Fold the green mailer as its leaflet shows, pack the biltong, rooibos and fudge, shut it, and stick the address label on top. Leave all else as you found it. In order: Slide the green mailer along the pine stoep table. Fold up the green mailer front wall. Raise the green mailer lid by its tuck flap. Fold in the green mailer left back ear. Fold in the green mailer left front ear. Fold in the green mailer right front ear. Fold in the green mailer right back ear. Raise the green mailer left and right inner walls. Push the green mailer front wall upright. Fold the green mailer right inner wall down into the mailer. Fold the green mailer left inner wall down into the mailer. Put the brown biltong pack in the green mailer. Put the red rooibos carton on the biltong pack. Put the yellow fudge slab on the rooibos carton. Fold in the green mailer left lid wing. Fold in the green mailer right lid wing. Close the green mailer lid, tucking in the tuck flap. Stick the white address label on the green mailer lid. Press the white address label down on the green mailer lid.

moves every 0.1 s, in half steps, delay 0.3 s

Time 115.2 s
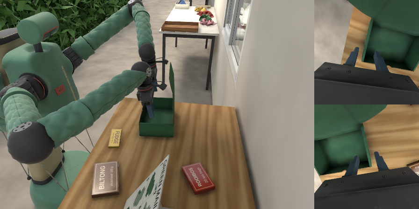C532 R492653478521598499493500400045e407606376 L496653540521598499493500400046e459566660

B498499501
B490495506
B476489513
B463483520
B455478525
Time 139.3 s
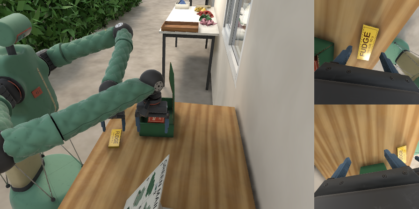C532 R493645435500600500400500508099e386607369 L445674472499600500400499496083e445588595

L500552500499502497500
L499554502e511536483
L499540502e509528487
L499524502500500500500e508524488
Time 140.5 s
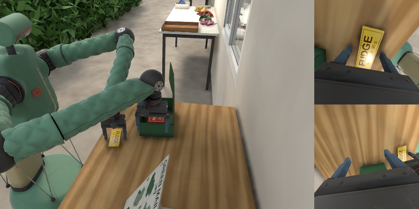C532 R493645435500600500400500508099e386607369 L446687472500600500400500497081e447595593

hold
L497496501
L499482502
L499462502
L498432503e492476504
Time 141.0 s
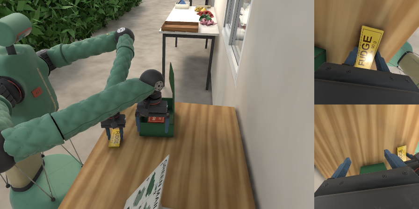C532 R493645435500600500400500508099e386607369 L446687472500600500400500497049e447595593

L496414502e489468502
L497436501
L499476502
hold
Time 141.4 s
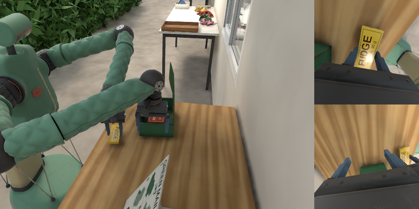C532 R493645435500600500400500508099e386607369 L446675472500600500400500497049e445588595

hold
L509454511
L525416524498502499500e492478523
L553430546498504499500e495488540
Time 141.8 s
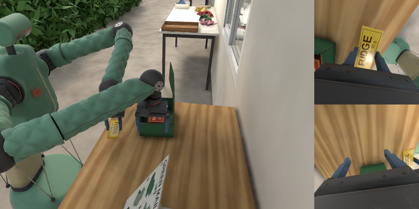C532 R493645435500600500400500508099e386607369 L446672472500600500400500497049e444588595

L578472563500506500500e505516547
L595492574500506500500e510530550
L597496575500506500500e508530549
L593496573501506498500e507530543
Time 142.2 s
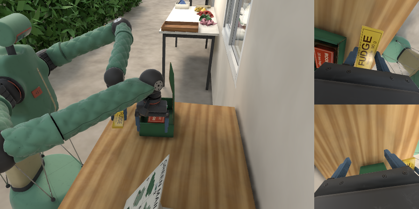C532 R492644435500600500400500508099e386607369 L457660480500600500400500500049e443584605

L592494572501506498500e506530538
L592492572501506498500e504526534
L590496573500504500500e504528529
L580516564500504500500e510540521
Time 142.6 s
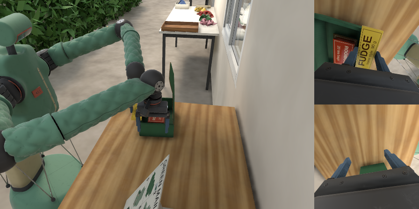C532 R493645435500600500400500508099e386607369 L478660495500600500400500505049e444588617

L566538552e512546515
L536552529499502497500e513540499
L509554511
L496544502
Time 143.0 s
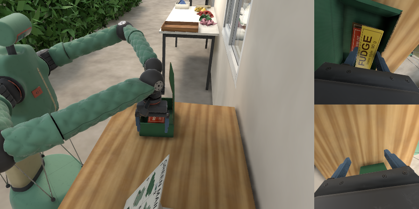C532 R493645435500600500400500508099e386607369 L496664508500600500400500508049e444594624

L496534499500500500500
L497520501
L499510502500500500517
L498502503
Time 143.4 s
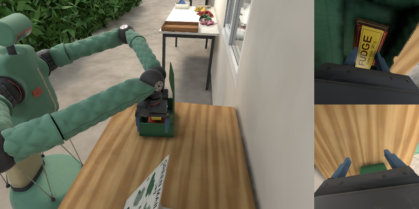C532 R493645435500600500400500508099e386607369 L497674509500600500400500508049e446599625

hold
hold
hold
hold
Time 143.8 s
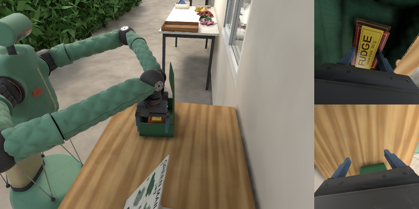C532 R493645435500600500400500508099e386607369 L497676510500600500400500508066e446600625

L499470502e502494487
L499444502e498480484
L497428501
R499494504500500500491 L491434506497500501497
R512482518508500498500 L461444532488500499500
